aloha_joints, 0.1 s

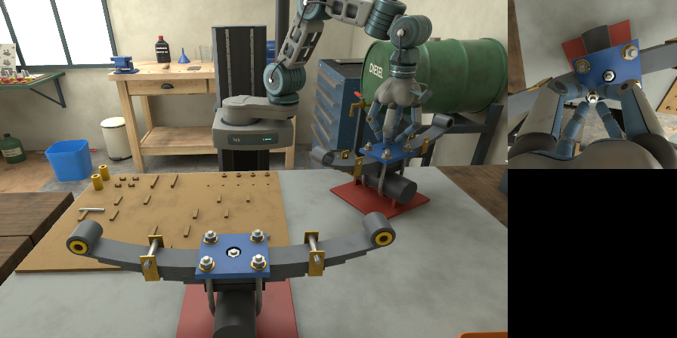R joints -72 34 22 88 0 70 163, 435 412 165, 0 0 -100, -56 -83 0, 26, tips 0 -23 157, 23 0 157, 0 22 157, -22 0 157. Torso joints 590. Base. Camera 1216 35 487, -89 1 -46, 2 100 -2
[-1.264, 0.602, 0.381, 1.544, -0.004, 1.217, 2.837, 0.16, 0.000, -0.023, 0.157, 0.023, 0.000, 0.157, 0.000, 0.022, 0.157, -0.022, 0.000, 0.157, 0.590, 0.000, 0.000, 0.000]

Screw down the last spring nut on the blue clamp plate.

[-1.263, 0.600, 0.376, 1.542, -0.004, 1.223, 2.834, 0.16, 0.000, -0.022, 0.158, 0.022, 0.000, 0.158, 0.000, 0.022, 0.158, -0.022, 0.000, 0.158, 0.591, 0.000, 0.000, 0.000]
